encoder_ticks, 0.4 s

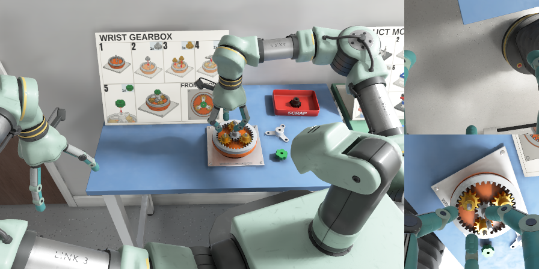R joints 114 13 -101 90 -99 102 -63, 486 -10 118, 1 0 -100, 26 -96 0, 40, tips 0 -28 147, 24 14 147, -24 14 147. L joints -15 124 18 101 -89 101 -101, 398 446 177, 0 0 -100, 0 -100 0, 142, tips 0 82 147, 71 -41 147, -71 -41 147. Torso joints 256. Camera -145 262 803, 65 -20 -73, -31 -95 -1
3340,2198,895,3076,919,3203,1331,40,0,-28,147,24,14,147,-24,14,147,1876,3460,2255,3201,1036,3197,893,142,0,82,147,71,-41,147,-71,-41,147,256

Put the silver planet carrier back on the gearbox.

3365,2325,858,3145,918,3206,1147,41,0,-28,147,25,14,147,-24,15,147,1876,3461,2255,3201,1036,3197,894,142,0,82,147,71,-41,147,-71,-41,147,256
